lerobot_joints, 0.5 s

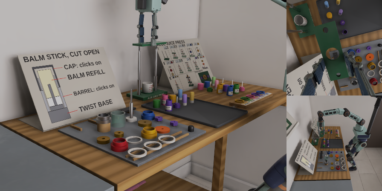R joints -23 55 -10 40 9 85 107, 657 225 309, 1 1 -100, -100 0 -1, 55. Torso joints 384. Base. Camera -257 1276 441, 64 -72 -26, -75 -67 1
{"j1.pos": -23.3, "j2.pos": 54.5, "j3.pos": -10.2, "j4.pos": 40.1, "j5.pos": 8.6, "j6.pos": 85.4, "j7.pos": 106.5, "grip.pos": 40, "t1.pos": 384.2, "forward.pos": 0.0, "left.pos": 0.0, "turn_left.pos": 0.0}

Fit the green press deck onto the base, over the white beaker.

{"j1.pos": -23.4, "j2.pos": 54.5, "j3.pos": -10.3, "j4.pos": 40.0, "j5.pos": 8.6, "j6.pos": 85.5, "j7.pos": 106.6, "grip.pos": 36, "t1.pos": 384.2, "forward.pos": 0.0, "left.pos": -33.7, "turn_left.pos": 0.0}
